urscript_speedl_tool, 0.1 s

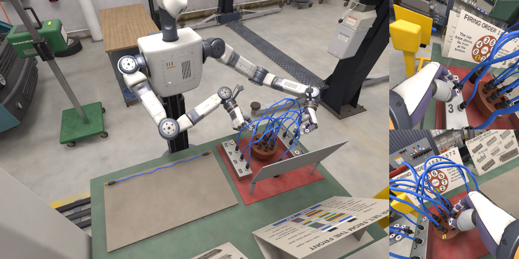R 258 741 687, 81 55 -22, -26 1 -96, 3, tips 15 35 124, 15 60 126, 7 45 63, -10 43 56, -22 42 51. L 482 785 698, -74 55 -39, -47 0 88, 2, tips 15 -34 124, 18 -59 126, 7 -45 63, -10 -43 56, -22 -42 51. Base. Camera 902, -3 73 68, 100 4 0

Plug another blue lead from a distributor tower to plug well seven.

speedl(in_tool([0.035, 0.051, 0.020, 0.00, 0.00, 0.00]), a=5) # right
rq_move(255) # right
set_thumb([0.000, 0.000, 0.000]) # right
set_index([0.000, 0.000, 0.000]) # right
set_middle([0.000, 0.000, 0.000]) # right
set_ring([0.000, 0.000, 0.000]) # right
set_little([0.000, 0.000, 0.000]) # right
speedl(in_tool([0.074, -0.149, 0.067, 0.00, 0.00, 0.00]), a=5) # left
rq_move(255) # left
set_thumb([0.008, -0.022, -0.010]) # left
set_index([0.009, 0.031, -0.019]) # left
set_middle([0.000, 0.000, 0.000]) # left
set_ring([0.000, 0.000, 0.000]) # left
set_little([0.000, 0.000, 0.000]) # left
set_base([0.000, 0.000, 0.00])
